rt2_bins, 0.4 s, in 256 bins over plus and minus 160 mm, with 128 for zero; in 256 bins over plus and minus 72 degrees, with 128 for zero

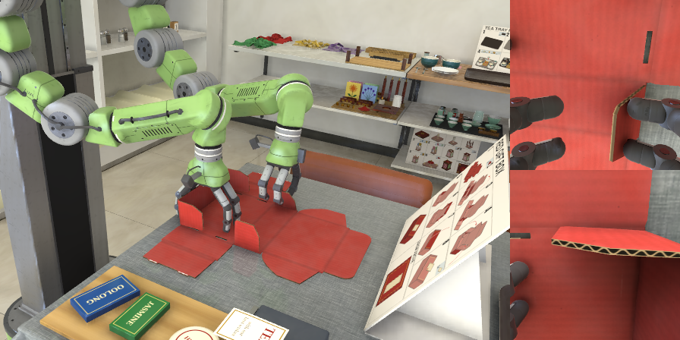R 462 -46 16, 0 0 -100, -100 -4 0, 105, tips 18 -62 146, 18 60 147, -18 59 147, -18 -67 146. L 585 75 44, 0 -14 -99, -3 99 -14, 45, tips 19 31 131, 18 -31 132, -18 -31 131, -18 31 132. Base. Camera 948 -790 551, -40 81 -42, 88 47 6

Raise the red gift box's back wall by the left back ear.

0 128 128 128 128 128 128 46 128 128 128 128 128 128 128 128 128 128 128 128 114 154 135 138 128 128 114 128 134 137 128 122 136 128 122 136 128 134 135 128 128 128
